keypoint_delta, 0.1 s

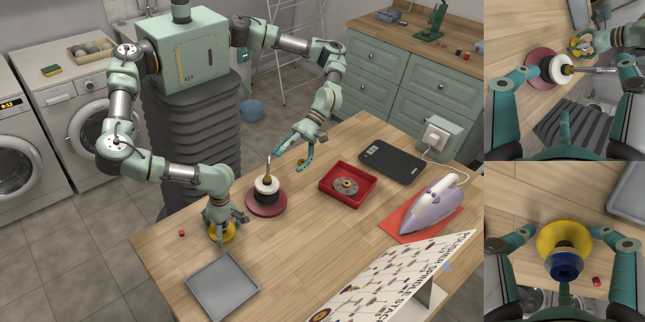R -67 924 671, 0 100 0, -89 0 -46, 92, tips 0 -57 146, 45 26 146, -47 27 147. L 147 773 843, -57 64 -52, -39 -76 -52, 126, tips 0 88 144, 44 -25 147, -65 -37 146. Base. Camera 941, 0 68 73, 100 0 0

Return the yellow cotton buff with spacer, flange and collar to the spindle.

R500500501494499496506499502t500504500i500501500m504498500 L500500500499496498502503503t500501500i500500500m500500500 B500500500
